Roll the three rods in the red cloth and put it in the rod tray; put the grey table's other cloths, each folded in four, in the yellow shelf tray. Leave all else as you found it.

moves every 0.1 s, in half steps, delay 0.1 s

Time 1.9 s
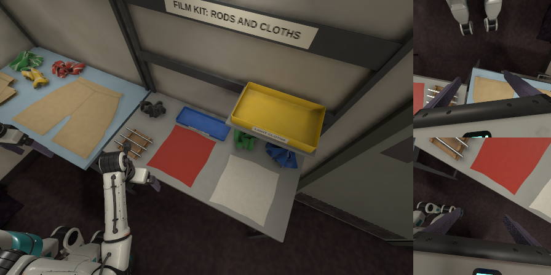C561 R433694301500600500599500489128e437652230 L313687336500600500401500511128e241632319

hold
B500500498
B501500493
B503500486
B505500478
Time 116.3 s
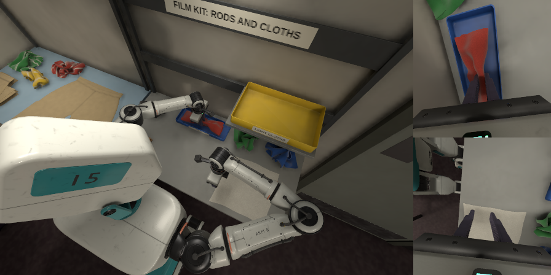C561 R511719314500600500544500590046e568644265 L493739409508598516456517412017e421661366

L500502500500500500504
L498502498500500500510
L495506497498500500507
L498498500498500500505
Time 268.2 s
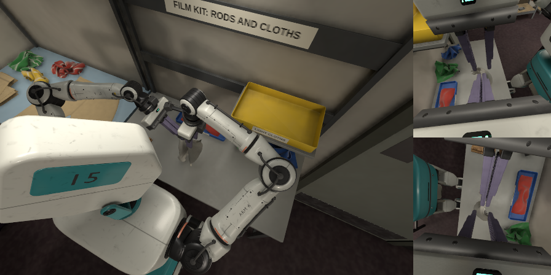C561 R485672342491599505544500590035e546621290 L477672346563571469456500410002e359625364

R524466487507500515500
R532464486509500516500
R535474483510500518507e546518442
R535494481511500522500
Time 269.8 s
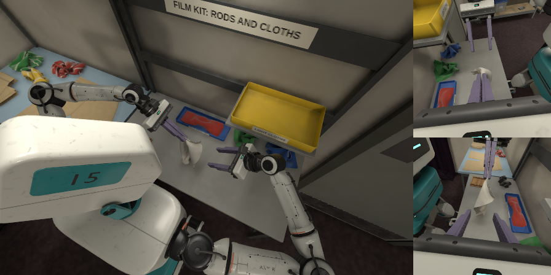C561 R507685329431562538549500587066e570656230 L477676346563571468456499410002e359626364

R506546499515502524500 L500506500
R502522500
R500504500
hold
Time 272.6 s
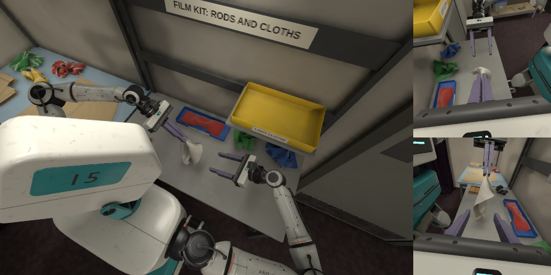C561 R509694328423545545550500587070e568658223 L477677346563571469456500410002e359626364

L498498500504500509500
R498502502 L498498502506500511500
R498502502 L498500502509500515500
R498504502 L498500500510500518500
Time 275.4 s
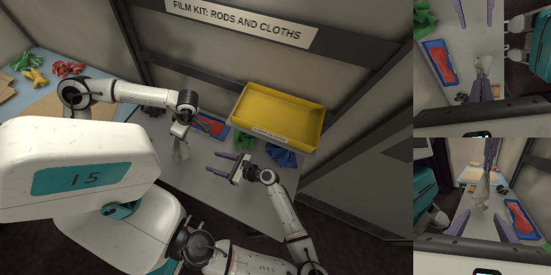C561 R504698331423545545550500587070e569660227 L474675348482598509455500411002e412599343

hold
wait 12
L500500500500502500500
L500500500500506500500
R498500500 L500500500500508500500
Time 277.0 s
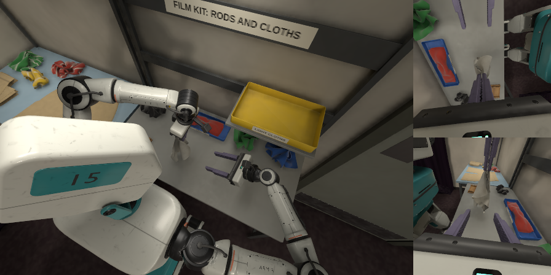C561 R504698331423545545550500587070e569660227 L474675348482598510455500411002e411599343

L498500500500506500500
R498500502 L498500500500508500500
L500498500500510500500
L500498500500510500500
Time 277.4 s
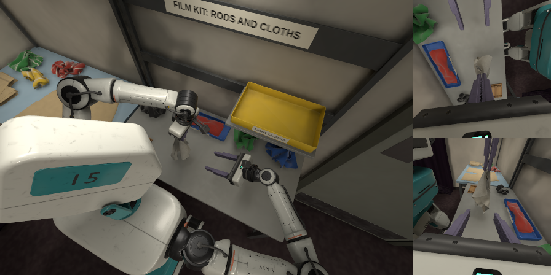C561 R504698331423545545550500587070e569660227 L473675348482598511449500414002e411599343

R498498500500498500497 L500500502500512500500
L500500502500514500500
R498500502 L500498502500516500500
R498500502500500502500 L500498500500520500500
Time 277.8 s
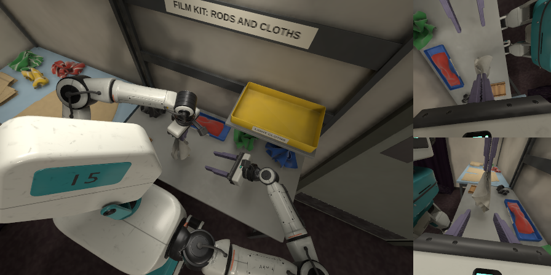C561 R504698331422545544549500587067e569660228 L474675348484598512442500419002e410599344

R496500503500498502500 L500500502500522500500
R496500503 L500500502500522500500
R496498503500498500497e503492505 L500498502500524500500
R496498503 L500498502500528500500
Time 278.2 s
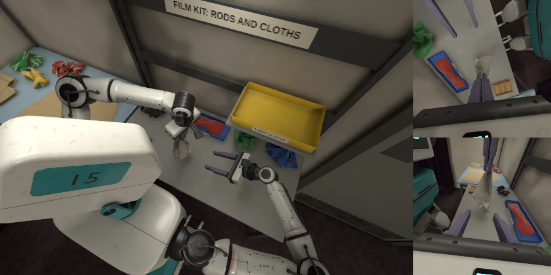C561 R503698332422545543549500587067e569661229 L474675348486598515429500429002e409600345

R496498503500498500500 L500500502500530500500
R496500503500498502500 L500500502500532500500
R495498503500498502497 L500500502500534500500
R495498503500498500500 L500500502500536500500e487500505
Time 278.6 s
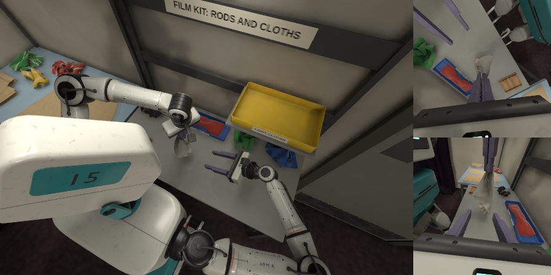C561 R503697333421544542547500588064e570660231 L474675349489598518415500447002e407601347

R495498503500496500500 L498500502500536500500
R496498503 L498498502500530502500
L500500502500522500500
R498500502 L502500502500520500500
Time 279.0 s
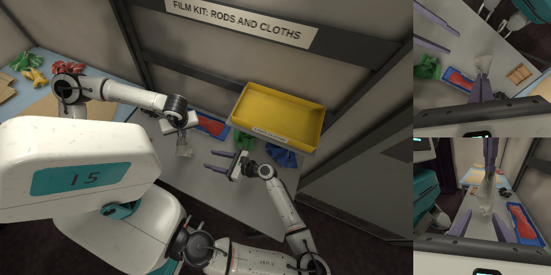C561 R501697333420544541545501589061e570660233 L474675349494598520404500470002e404601349

R496500503500498502497 L500500500500520500500
R496500503 L500500500500520500500
R496500503 L500500502500520500500
L500500502500520500500
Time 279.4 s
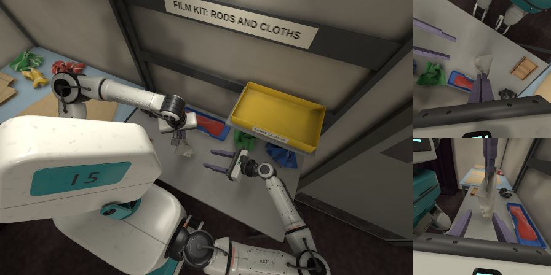C561 R501697334419543540544501590061e570660234 L474675349497598521401500486002e402602351

R498498500502498500496 L500500500500518500500
R498498500 L500500500500512500500
hold
hold
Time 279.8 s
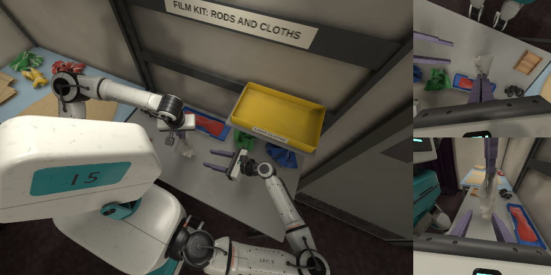C561 R500697334419543539544500590057e570660234 L474675350500598521400500498002e401603352

hold
hold
hold
R498500502 L500500502500508500500
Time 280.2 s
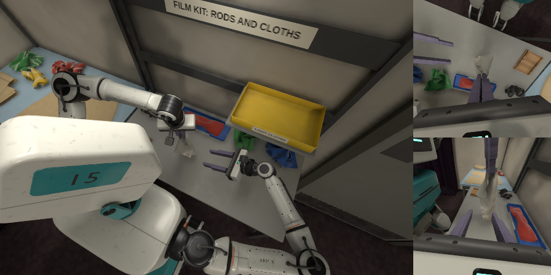C561 R500697334419543539544500590057e570660234 L474675350500598521400500499002e401603352

L500500502500518500500
R498500502500498500500 L498500502500520500500
R496498503500498500497 L498500500500520500500
L500500502500520500500
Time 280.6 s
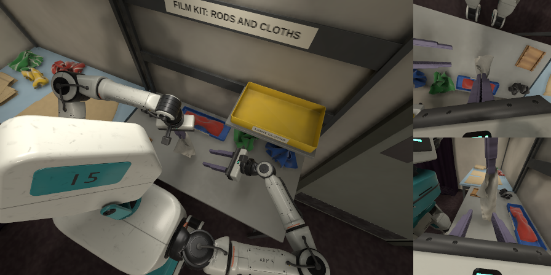C561 R500697334419543539543500590057e570661235 L474675350502598521400500509002e399604353

R496500503500498502500 L500500502500520500500
L500500500500520500500e492500502
R498500502 L500500500500522500500
R496498501500498500500 L500500502500528500500
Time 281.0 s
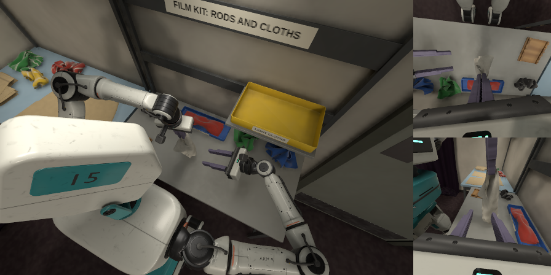C561 R499696335418542538542500591054e570661236 L474675350505598520403500524002e397605355

R495498503500498500496 L500502502500534500500
R495498505500498500500 L500504502500536500500
R495498503500498500500 L500502502500534500500
R496498503500496502500 L500502502500532502500
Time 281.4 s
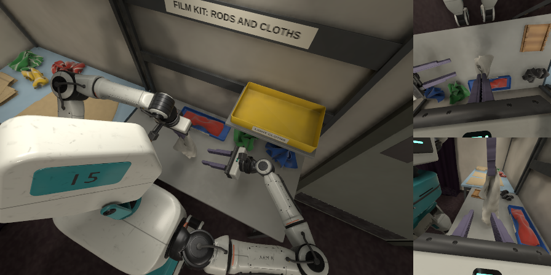C561 R498696336417542537541500591050e571661238 L474675350510598518412501547002e394608358

R496500503 L500502502500530502500
R496500503 L500502502500528500500
R496498503500498500497 L498502500500526500500
R496498503 L500502500500524500500e489506506
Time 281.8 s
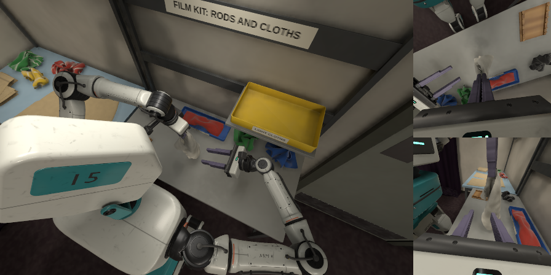C561 R498696336416541536539501592050e571662239 L474676351514598515425500566002e392611361

R496500503 L500504500500522500500
L500504500500518500500
R498500500500498500500 L500504500500514500500
R498498502 L500508500500512500500
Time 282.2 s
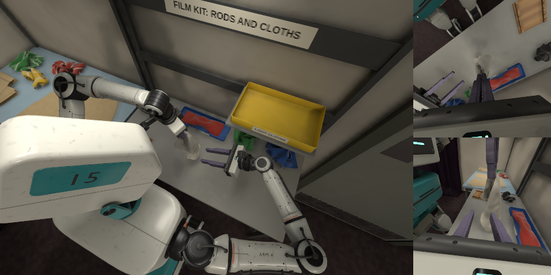C561 R497696337416541535538501592047e571662240 L474676351516598513437500578002e391613362

R498498502 L500512500500510500500
L500512500500508500500
R498500500502500502497 L500512500500506500500
L500510500500506500500
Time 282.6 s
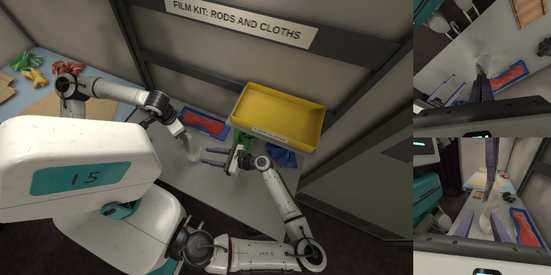C561 R497695337415541534538501593047e571662241 L474678351517598512443500582002e390615363

R500500500500500500500 L500510500500506500500
L500508500
R498500500500498500500 L500508500500504500500
hold
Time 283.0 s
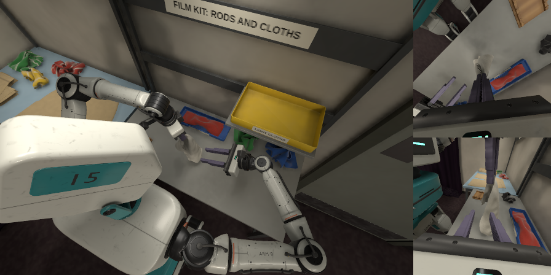C561 R496695337415541534537500593044e571662241 L474680351517598511447500585002e390616364

hold
hold
hold
hold
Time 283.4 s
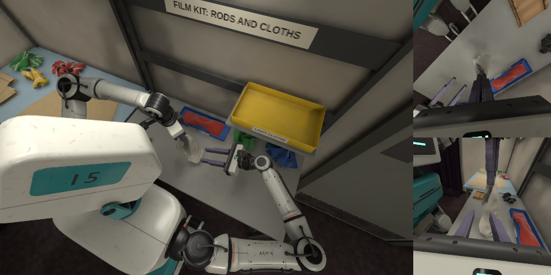C561 R496695337415540534537500593044e571662242 L474681351518598511448500585002e390617364

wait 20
R482500493504510497497
R467500486507522496493
R460500485509526496500
R464500491509524496496
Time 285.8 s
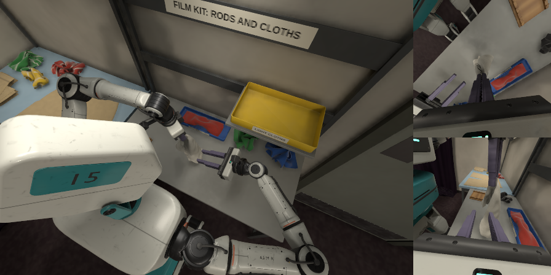C561 R491696335420541544546496589037e570661237 L474681351518598511448500585002e390617364

R467500500509524496500
R471500506509522496500
R471500508508514498500
R472504514504504499496
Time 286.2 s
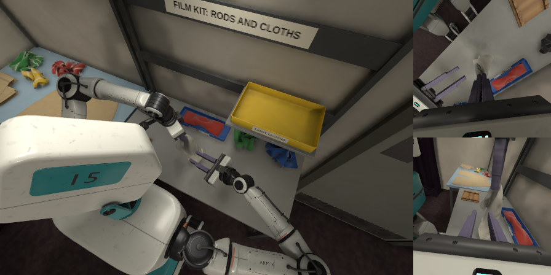C561 R484696336430539559560488579034e570660231 L474681351518598511448500585002e390617364

R475512519500500500500
R480516522e506498542
R489510515e504494528
hold
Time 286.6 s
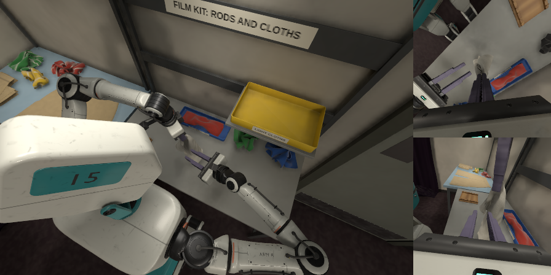C561 R479698340430539560561488579030e571660239 L474681351518598511448500585002e390617364

hold
R500500498
hold
hold
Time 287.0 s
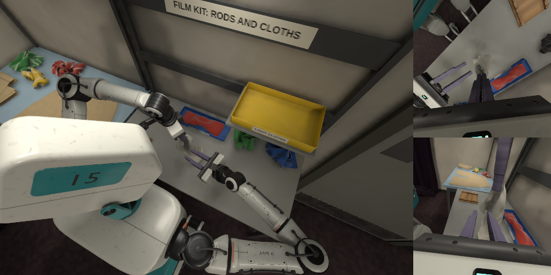C561 R479698340430539560561488579030e571660240 L474681351518598511448500585002e390617364

R495504503
R489506506
R487508509
R489508508
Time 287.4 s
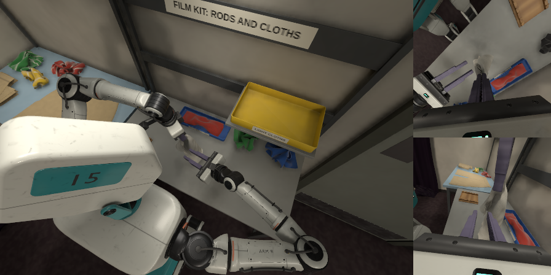C561 R477699341430539560561488579030e571660242 L474681351518598511448500585002e390617364

R490508510
R490508512
R491506514
R491506514
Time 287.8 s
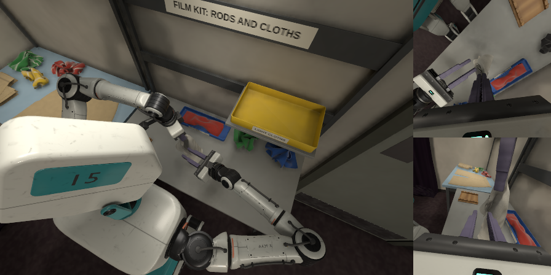C561 R475701343430539560561488579030e571659247 L474681351518598511448500585002e390617364

R490508512
R490508512
R488508513
R486506511
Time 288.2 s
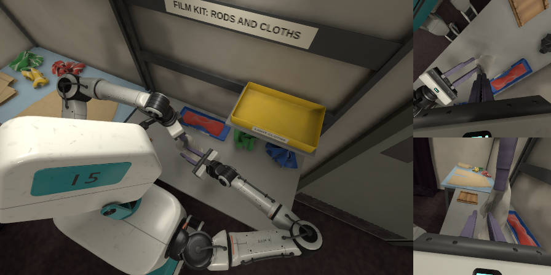C561 R473702346430539560561488579030e571660252 L474681351518598511448500585002e390617364

R486508511
R488508511
hold
hold
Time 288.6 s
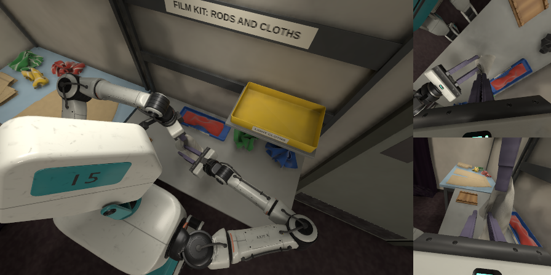C561 R470704348430539560561488579030e570663256 L474681351518598511448500585002e390617364

R500500500
hold
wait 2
R498500500500500500493
R496502503500500500486
